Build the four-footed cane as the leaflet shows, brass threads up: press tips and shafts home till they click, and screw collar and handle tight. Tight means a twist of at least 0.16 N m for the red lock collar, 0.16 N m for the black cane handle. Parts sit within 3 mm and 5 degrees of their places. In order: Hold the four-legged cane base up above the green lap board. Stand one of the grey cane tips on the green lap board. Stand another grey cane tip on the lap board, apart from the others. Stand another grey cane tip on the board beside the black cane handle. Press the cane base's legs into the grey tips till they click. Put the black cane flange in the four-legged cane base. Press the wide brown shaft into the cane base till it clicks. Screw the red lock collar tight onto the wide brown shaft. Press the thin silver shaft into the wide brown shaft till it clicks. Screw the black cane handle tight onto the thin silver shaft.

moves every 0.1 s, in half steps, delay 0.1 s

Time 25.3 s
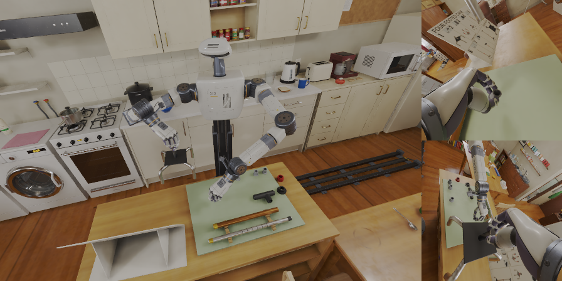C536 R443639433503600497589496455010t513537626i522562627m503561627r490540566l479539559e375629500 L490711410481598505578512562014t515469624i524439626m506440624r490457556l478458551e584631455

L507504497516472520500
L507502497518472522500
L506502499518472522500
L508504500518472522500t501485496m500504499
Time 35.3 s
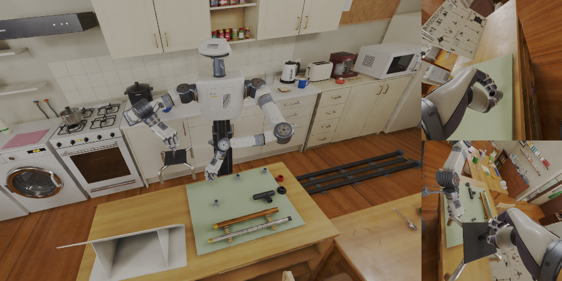C536 R443639433503600497589496455010t513537626i522562627m503561627r490540566l479539559e375630499 L486715449501600500573499569016t515468624i524437625m506437625r490458556l478458551e586653463

L502518500
hold
hold
hold
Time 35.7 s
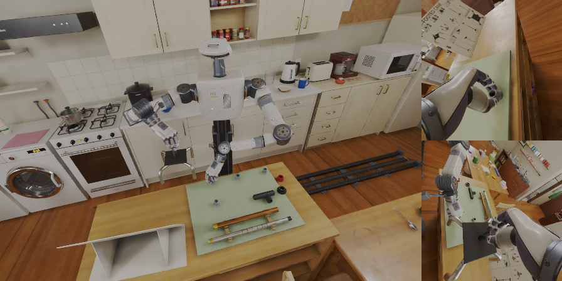C536 R443639433503600497589496455010t513537626i522562627m503561627r490540566l479539559e375630499 L486720449500600500573500569016t515468624i523438625m507437625r490457556l478458551e586655464

Lt499491497i499503499m500504498
Lt500497499i500501499m500501499
L502500502t500501500i500499500m500499500
L502496500t500503500i500497500m500497500
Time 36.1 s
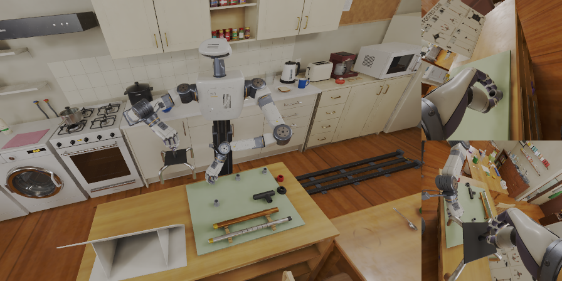C536 R443639433503600497589496455010t513537626i522562627m503561627r490540566l479539559e375630499 L486720449500600500573500569016t515468624i523437625m507437625r490457556l478458551e586655464

L502476500t500505500i500495500m500495500
L506450501t500510500i500490500m500490500r500502503l500502504
L519428506i500493500m500492500r500503504l500501503e523458488
L541422510t500505500m500495500r500502506l501502506e542450492
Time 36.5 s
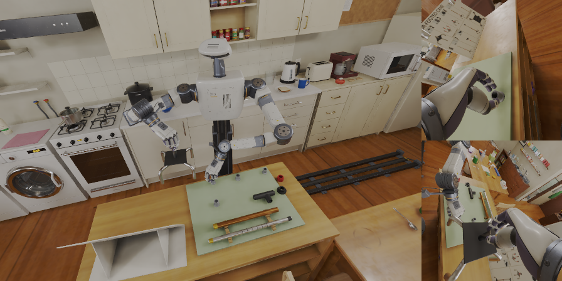C536 R443639433503600498589496455010t513537626i522562627m503561627r490540566l479539559e375630499 L486715449500600500573500569027t515474624i524432625m507431625r490458557l478458551e587653463

L573444514l500500503e573458512
L598474520m499501500l500500503e595470533
L610494522r500500502l500500502e606474550
L614500523r500500502e606474562
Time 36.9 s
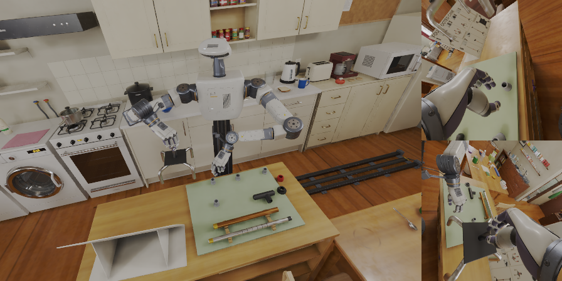C536 R443639433503600497589496455010t513537626i522562627m503561627r490540566l479539559e375630500 L500704452500600500573500569037t515479624i523428625m507427625r490460562l478460556e601645465

L612500522r500500502e604470572
L611500524r500500502l501500501e600466581
L611500524r500500502e594462590
L612500522e587456597
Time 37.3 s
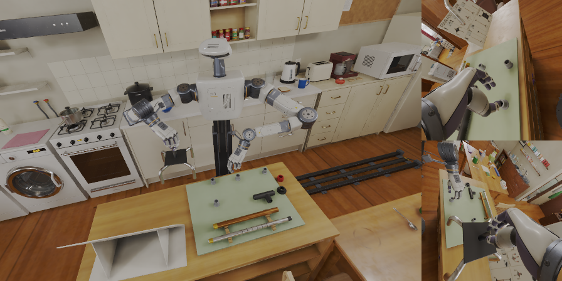C536 R443639433503600497589496455010t513537626i522562627m503561627r490540566l479539559e375630500 L523704456500600500573500569036t515479624i523428625m506428625r490460565l478460558e623639480

L614500523l500501501e577450603
L614500523
L612500522
L608504521
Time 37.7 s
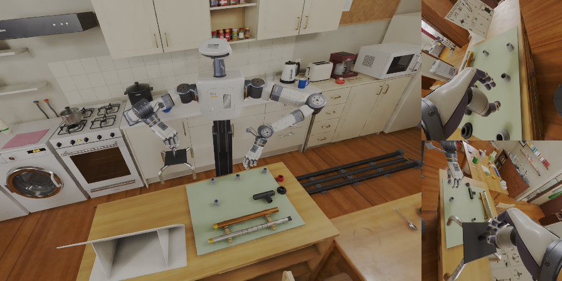C536 R443639433503600497589496455010t513537626i522562627m503561627r490540566l479539559e375630499 L547704460500600500573500569036t515479624i523428625m506428625r490460566l478461559e640629502

L598522520
L580544516
L549560510
L518562504
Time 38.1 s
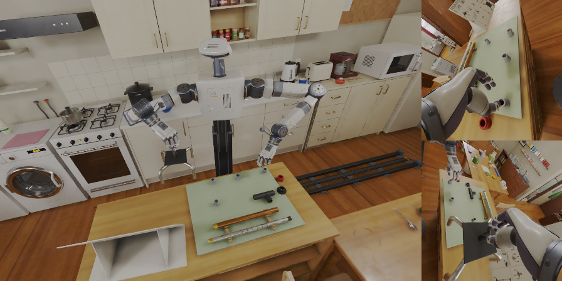C536 R443639433503600497589496455010t513537626i522562627m503561627r490540566l479539559e375630499 L567708464500600500573500569036t515479624i523428625m506428625r490460566l478461560e646622521

L500554500
L498538500
L500520502
hold
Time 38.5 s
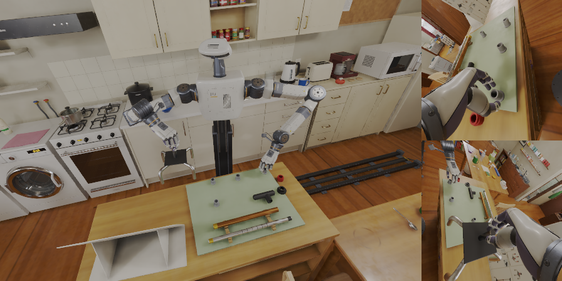C536 R443639433503600498589496455010t513537626i522562627m503561627r490540566l479539559e375630499 L569719464500600500573500569036t515479624i523428625m506428625r490460566l478461560e645626518

hold
hold
Lt500495501i500504501m500505501
L498498498t500489501i500511501m500511501
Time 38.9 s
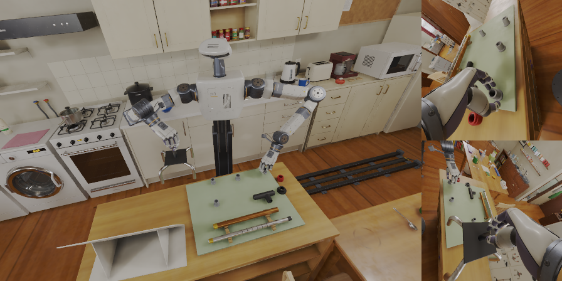C536 R443639433503600497589496455010t513537626i522562627m503561627r490540566l479539559e375630499 L569720465500600500573500569036t515479624i523428625m506428625r490460566l478461560e645626518

Li500511500
L498500500t500495499i500503499m500503499r500500499
L500502500t501490497i499504498m500504498r500500497l501500498
L500504500t501484495i499506498m500506497
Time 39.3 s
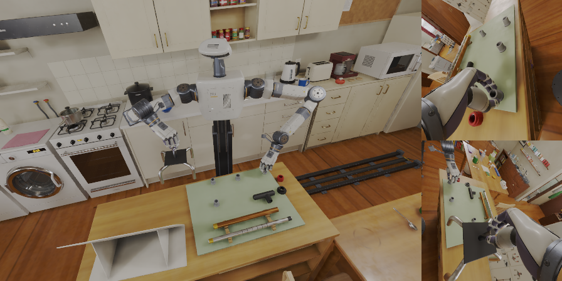C536 R443639433503600497589496455010t513537626i522562627m503561627r490540566l479539559e375630499 L569720464500600500573500569021t515472625i524436626m506436626r490460566l478461560e645626517

Lt501486496r500500497l501499497
Li499507498r500500497
L502504500m500506498l501500497
Lr500500497l500500498
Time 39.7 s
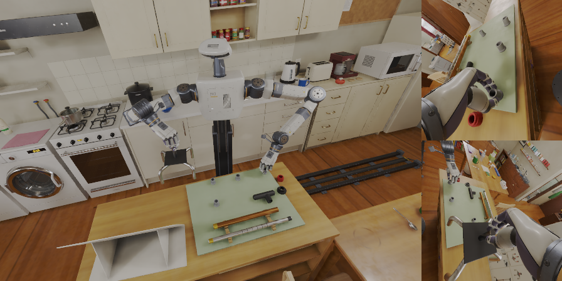C536 R443639433503600497589496455010t513537626i522562627m503561627r490540566l479539559e375630499 L569720464500600500573500569018t515469624i524436625m506437625r490460562l479460557e645626517

L502504500l500500498
L502502500r500499497l500500498
L502482500
L500458500r500499497l500499498
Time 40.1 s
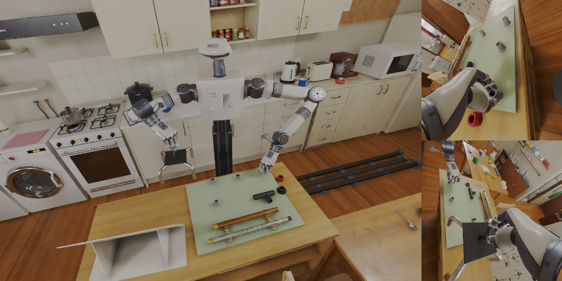C536 R443639433503600497589496455010t513537626i522562627m503561627r490540566l479539559e375630499 L569720464500600500573500569017t515469624i523437625m506438625r490460559l479460554e645626517

L493430493
L485418483
L467432459r500499499l500499499e493488466
L450456435
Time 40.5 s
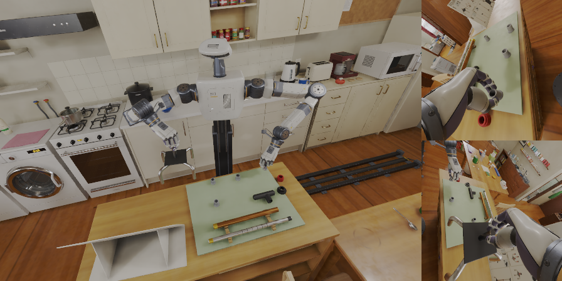C536 R443639433503600497589496455010t513537626i522562627m503561627r490540566l479539559e375630499 L568708462500600500573500569016t515469624i523437625m506437625r490459557l478459552e646622520

L439480417
L438494414r500498499
L436498414
L436496414
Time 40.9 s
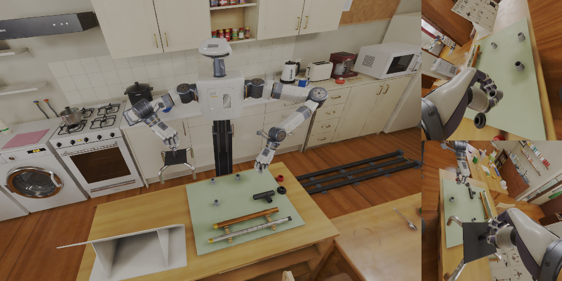C536 R443639432503600498589496455010t513537626i522562627m503561627r490540566l479539559e375630499 L556702447500600500573500569016t515469624i523437625m506437625r490458556l478459551e641624502

L437498416
L437500416e440504415
L437504416
L439512418
